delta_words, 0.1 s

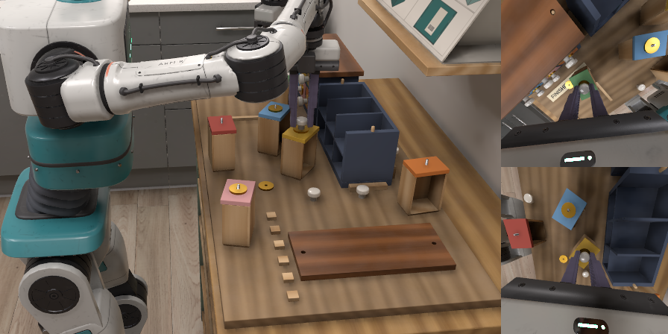R 115 582 1171, 1 100 2, 100 -1 0, 23. L 66 585 1448, 1 100 0, -43 0 -90, 23. Base. Camera 724, 1 51 86, 100 -2 0

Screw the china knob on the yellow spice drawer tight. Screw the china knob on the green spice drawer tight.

R up 2 near 1 tipnear 1 ccw 1 close 23 L left 1 down 7 away 2 cw 1 tipleft 1 close 23 B500500500
